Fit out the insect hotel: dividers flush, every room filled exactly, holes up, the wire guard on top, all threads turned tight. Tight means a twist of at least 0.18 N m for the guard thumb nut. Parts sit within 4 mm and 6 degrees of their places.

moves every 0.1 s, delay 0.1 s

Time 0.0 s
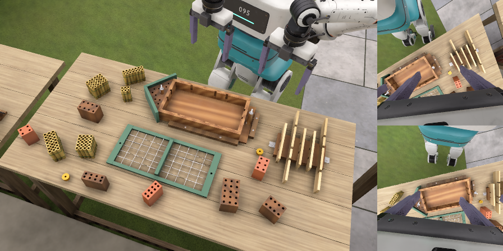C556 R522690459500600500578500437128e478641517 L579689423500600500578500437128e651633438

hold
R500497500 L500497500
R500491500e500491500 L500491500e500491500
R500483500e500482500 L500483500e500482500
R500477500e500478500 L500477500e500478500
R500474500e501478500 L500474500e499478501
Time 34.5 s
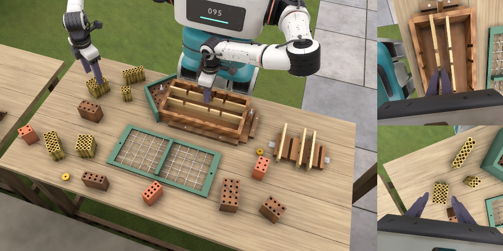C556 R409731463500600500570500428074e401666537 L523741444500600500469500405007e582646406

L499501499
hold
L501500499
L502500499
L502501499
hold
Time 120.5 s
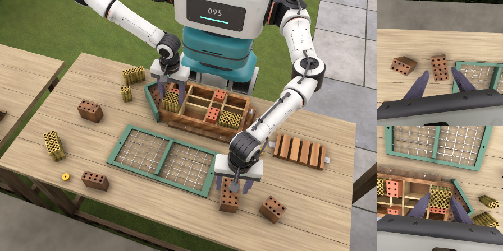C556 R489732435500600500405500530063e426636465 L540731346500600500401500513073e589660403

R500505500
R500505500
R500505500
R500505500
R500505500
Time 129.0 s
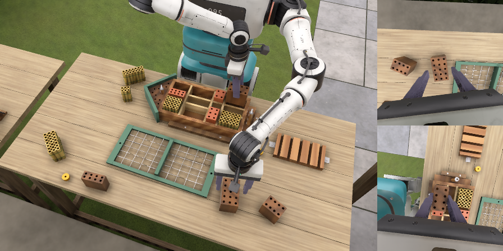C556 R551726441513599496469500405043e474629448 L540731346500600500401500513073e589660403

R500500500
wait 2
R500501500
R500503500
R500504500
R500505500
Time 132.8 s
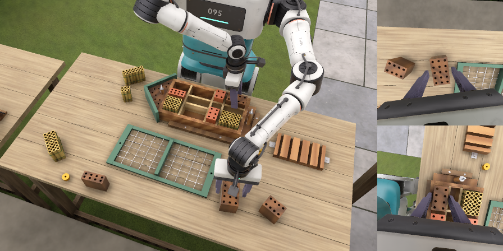C556 R552739441514599496469500405055e477635446 L540739346500600500401500513073e589664403

L500508501
L500502500
hold
hold
hold
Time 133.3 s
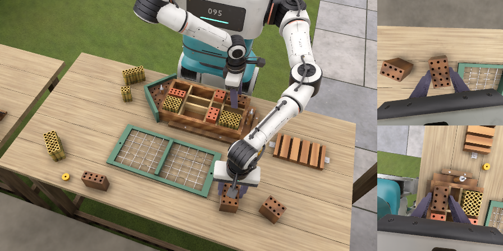C556 R552739441514599496469500405055e477635446 L540741346500600500401500514055e588665403

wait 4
R499489499
R497477498500501500500
R486471491500505500500 L500500500
R472471481500510499539
R460481472499514499500
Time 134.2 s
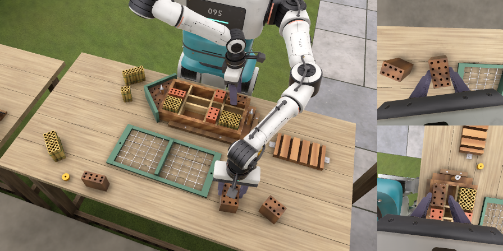C556 R547729438514599495464500407055e467630449 L540741346500600500401500514055e588665403

R451493468499517499500 L500498500
R448499465500518499500 L500489500
R447501464500518499500e463501513 L500477500
R447501465499518499500 L499463503500499500500e502477501
R448499465498518499500 L497453509500496500500e505473502
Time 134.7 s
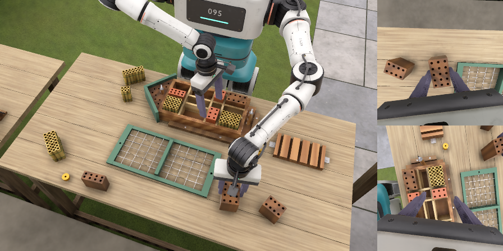C556 R520725419514598489436501423094e445630455 L540735346500600500401500514055e589660403

R447500465498518500500 L492454524500488500500e514475503
R447500465498518500500 L486463539500481500500e518477504
R447500465498518500500 L483478550501476500500e517482504
R447500465499518500500 L481492556501473500500e512488503
R447500464498519500500 L479499558501472500500e507490503
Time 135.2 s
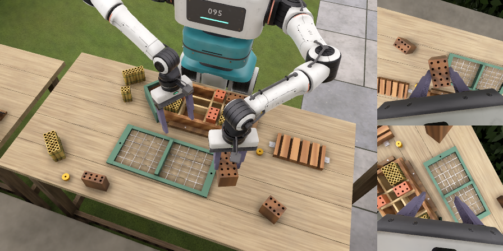C556 R490725399511598482413500450094e433634461 L533716365500600499402500482055e598648405

R447500464498519500500 L479501559501471500500e500491502
R447499465498518500500 L479500560501471500500e495490502
R446500465498518500500 L479500560501472500500e490490502
R447500465498518500500 L478501559502472501500e485488503
R447499464498518501500 L478501559502471501500
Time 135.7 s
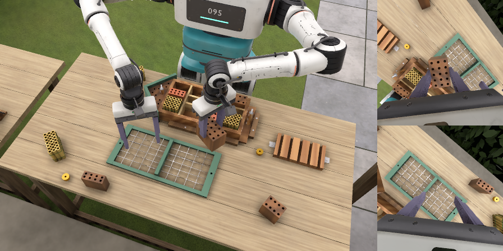C556 R460725379505597477401501484094e429640460 L521716397500600499425499433055e595642406

R447499464497518501500 L479500558501471500500
R448500466497518501500 L480501555501474500500
R454501469498516501500 L485508543501480500500
R461501472498513501500 L490515529501486500500e483498502
R472506480498509501500 L494519517501491500500e487501501
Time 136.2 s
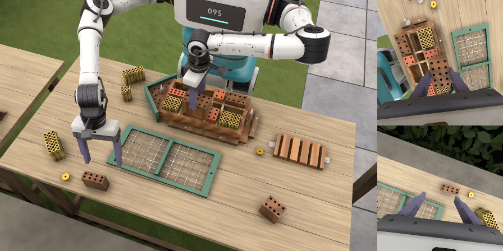C556 R432725361496597474401501517094e437652451 L511718425501600499463500407055e582637408

R485514489499505501500 L497521509500495501500
R494514494499503501500 L499516504
R499506497499501501500
L500500500
hold
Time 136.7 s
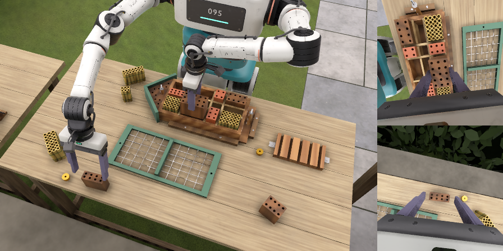C556 R426730356494596473403500524094e441658448 L510726428500600500469500405055e580639408

hold
L500501500
L500502500
L500504500
L500505500
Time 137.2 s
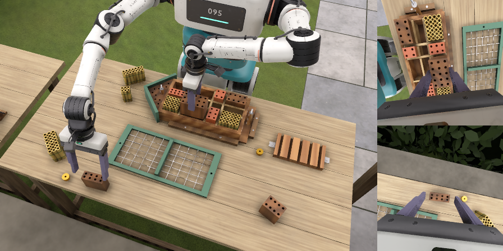C556 R426730356493596473403500524094e441658448 L510727428500600500469500405055e580640408

L500505500500501500500
L500504500
L500505500
L500505500
L500505500
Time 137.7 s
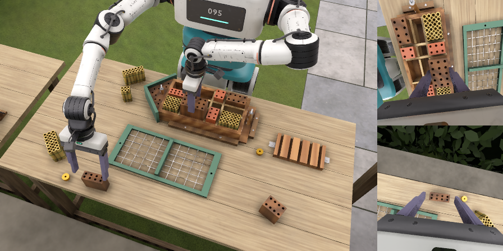C556 R426730356493596473403500524094e441658448 L510730428500600500469500405055e579642407

L500505500
L500505500
L500505500
L500505501
L500505500
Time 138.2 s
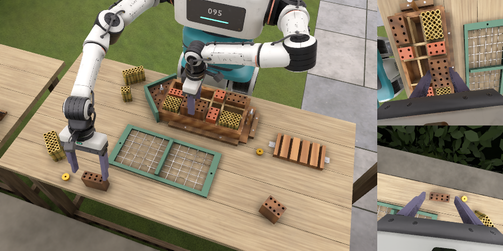C556 R426730356493596473403500524094e441658448 L510733428500600500469500405055e578644407

L500505500
L500504500
L500504500
L500505500
L500505500
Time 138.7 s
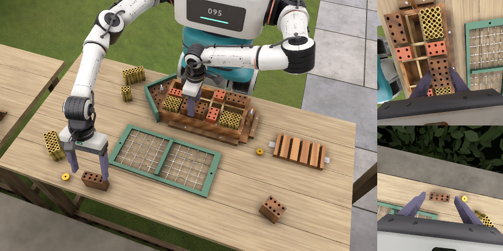C556 R426730356493596473403500524094e441658448 L510736428500600500469500405055e578645406

L500505500
L500506500500500500511
L500504500
L500502500
hold
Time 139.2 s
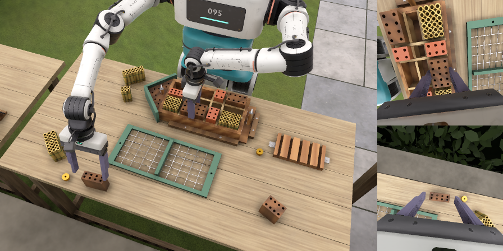C556 R426730356493596473403500524094e441658448 L510739428500600500469500405055e577647406

hold
hold
hold
R500507500
R500514500
R501517500
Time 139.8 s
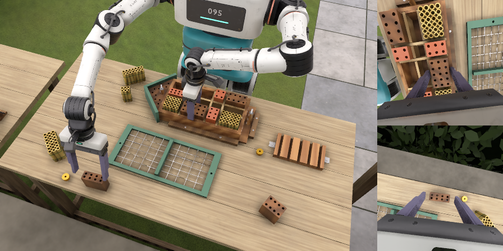C556 R426732356493596473403500524094e441659448 L510739428500600500469500405066e577647406

R500516500
R500516500
R500514500500499500470
R500508500
R500503500500500500500
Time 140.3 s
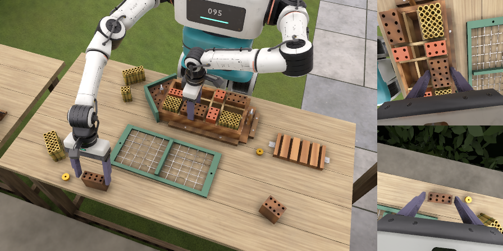C556 R426740356494596473403500523094e441663448 L510739428500600500469500405066e577647406

hold
hold
hold
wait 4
R500489500 L500490499e501492502
R501477500 L502479497500499500500e506486503
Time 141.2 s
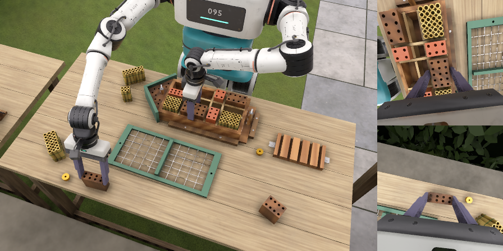C556 R426741356494596473403500524075e441663448 L510738428500600500469500405066e578645406

R503462502 L509472487500495500500e517485502
R505456503 L515471479500492500500
R504470502 L511482484
Re497501501 L504495495
R499501500e495510501 L499500499500499499500
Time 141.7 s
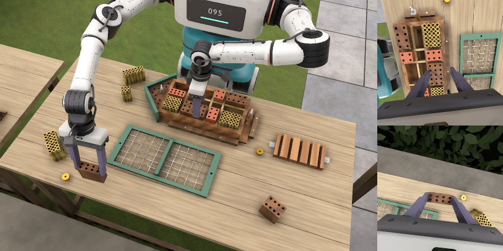C556 R428723357493596473403500523075e439654450 L515726422499600500476500403066e586640407

Re496509501
Re497509501
Re498510499
Re498510500
R504496503e492507505 L504500494500498500516
